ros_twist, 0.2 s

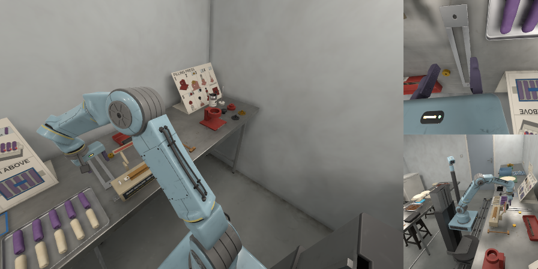R 575 150 83, 0 -1 -100, -17 99 -1, 62. Base. Camera -1 121 550, 53 -58 -62, -74 -68 0

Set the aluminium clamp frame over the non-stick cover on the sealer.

twist: {linear: {x: 0.215, y: 0.010, z: -0.114}, angular: {x: 0.00, y: 0.03, z: -0.45}}
gripper: {position: 0.062}
cmd_vel: {linear: {x: 0.000, y: 0.000}, angular: {z: 0.00}}
